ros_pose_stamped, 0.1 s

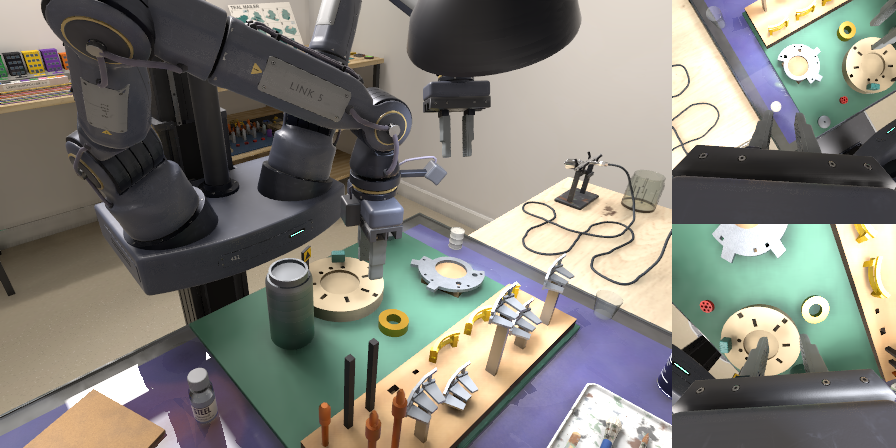R 412 33 98, -1 0 -100, 90 -43 -1, 40. L 359 302 197, 35 -24 -90, -57 -82 0, 28. Base. Camera 795 -361 488, -66 56 -51, 65 76 0
right_pose: {position: {x: 0.4120, y: 0.0333, z: 0.0977}, orientation: {x: -0.845, y: -0.534, z: 0.003, w: 0.002}}
right_gripper: {position: 0.0403}
left_pose: {position: {x: 0.3593, y: 0.3016, z: 0.1967}, orientation: {x: 0.931, y: -0.293, z: 0.209, w: 0.065}}
left_gripper: {position: 0.0280}
base: {forward: 0.0000, left: 0.0000, turn_left: 0.000}

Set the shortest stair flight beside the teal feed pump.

right_pose: {position: {x: 0.4745, y: 0.0170, z: 0.1000}, orientation: {x: -0.809, y: -0.588, z: -0.002, w: -0.001}}
left_pose: {position: {x: 0.3589, y: 0.3016, z: 0.1966}, orientation: {x: 0.931, y: -0.293, z: 0.209, w: 0.065}}
base: {forward: -0.0002, left: -0.0002, turn_left: 0.000}
